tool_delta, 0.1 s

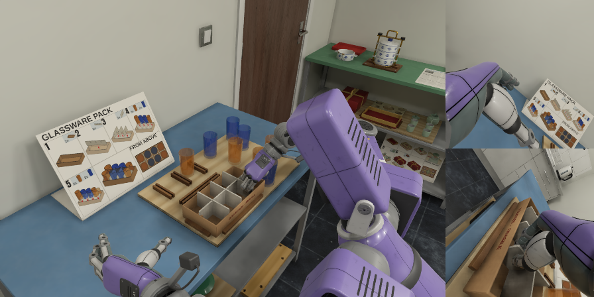R 106 746 869, -36 91 22, -58 -4 -81, 0, tips 15 39 124, 23 54 125, 6 54 125, -11 43 56. L -149 498 416, -7 33 94, 100 5 6, 96, tips 15 12 123, 21 -106 124, 4 -106 125, -13 -107 122. Base. Camera 815, 2 56 83, 100 -3 0

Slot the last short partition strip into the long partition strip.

R501500503500500500500t500510497i500494498m499495498r500500500 L500500500 B500500500
